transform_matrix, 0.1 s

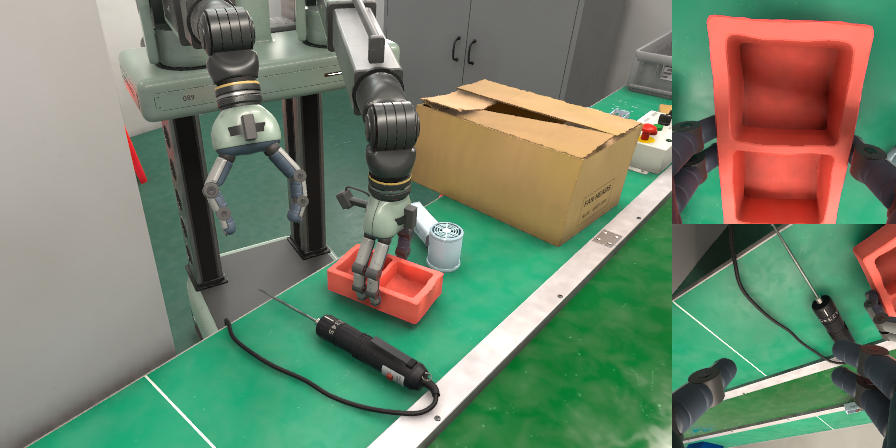R 642 -230 182, 46 -5 -89, 13 99 1, 72, tips 0 -45 145, 12 44 147, -12 44 147. L 679 -53 46, 0 0 -100, -50 87 0, 85, tips 0 51 146, 12 -51 147, -12 -51 147. Camera 1266 -422 575, -76 37 -53, 44 90 -1
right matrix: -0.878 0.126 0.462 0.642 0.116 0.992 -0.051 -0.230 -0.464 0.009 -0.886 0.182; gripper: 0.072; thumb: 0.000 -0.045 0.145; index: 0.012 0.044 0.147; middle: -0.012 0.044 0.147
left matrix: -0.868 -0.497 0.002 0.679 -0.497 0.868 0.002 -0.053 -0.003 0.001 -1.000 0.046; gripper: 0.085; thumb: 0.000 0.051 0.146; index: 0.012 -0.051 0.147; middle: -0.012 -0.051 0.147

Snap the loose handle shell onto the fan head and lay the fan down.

right matrix: -0.878 0.126 0.462 0.641 0.115 0.992 -0.051 -0.230 -0.465 0.008 -0.885 0.182; index: 0.012 0.045 0.147; middle: -0.012 0.045 0.147
left matrix: -0.925 -0.380 0.002 0.679 -0.380 0.925 0.002 -0.053 -0.003 0.001 -1.000 0.035; gripper: 0.070; thumb: 0.000 0.038 0.146; index: 0.012 -0.041 0.147; middle: -0.012 -0.040 0.147
